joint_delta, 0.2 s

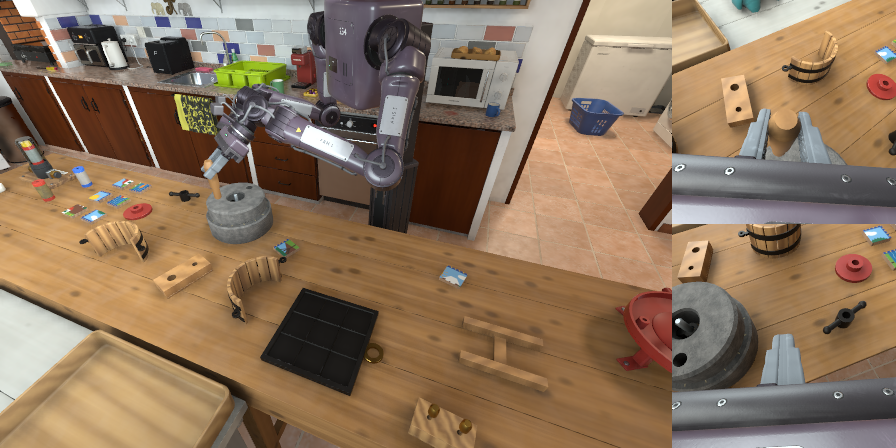R joints -5 5 1 120 -46 -59 -151, 521 -124 179, 68 31 -66, 41 -91 0, 0. L joints 26 30 -46 115 2 -78 -127, 582 101 235, 78 4 -62, 5 -100 0, 27. Torso joints 849. Base. Camera 609 921 636, -35 -70 -62, -89 45 -1

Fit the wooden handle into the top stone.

L588536340545557433588473 B500500500
